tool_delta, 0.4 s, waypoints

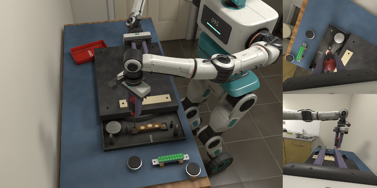R 11 794 930, 17 5 -98, -99 0 -17, 32. L -23 850 690, 0 100 0, -71 0 71, 33. Base. Camera 1020, 1 74 67, 100 -1 0

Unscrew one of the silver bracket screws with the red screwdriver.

R500500500500500500500 L500498500500500611486 B500500500
